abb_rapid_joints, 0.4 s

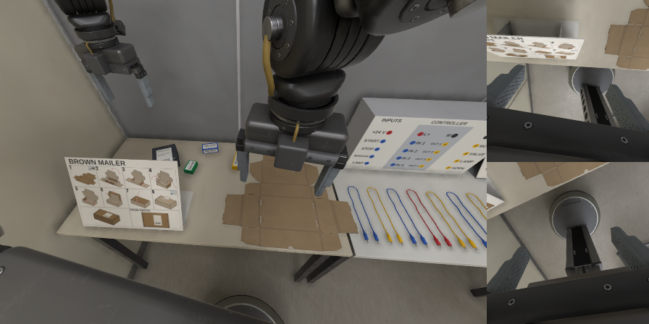R joints 135 3 -85 119 -70 41 -145, 311 3 1300, 1 0 -100, 0 -100 0, 110. L joints 147 40 -138 98 -81 39 133, 481 406 1300, 0 0 -100, 0 -100 0, 110. Torso joints 849. Base. Camera 119 20 1544, 65 15 -74, 23 -97 0
T_ROB_R: MoveAbsJ [134.6,3.2,-85.3,118.6,-70.5,41.4,-145.1], vmax, fine, tool0;
T_ROB_R: g_MoveTo 110.0;
T_ROB_L: MoveAbsJ [147.2,40.2,-138.0,97.7,-80.6,39.1,132.7], vmax, fine, tool0;
T_ROB_L: g_MoveTo 110.0;
Set_torso [849.0];
Set_base [0.0,0.0,0.0];

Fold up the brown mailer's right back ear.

T_ROB_R: MoveAbsJ [134.9,3.2,-84.3,119.6,-70.3,41.6,-143.6], vmax, fine, tool0;
T_ROB_L: MoveAbsJ [148.1,40.7,-137.6,99.2,-80.9,39.0,133.7], vmax, fine, tool0;
Set_base [76.8,-4.7,-7.3];
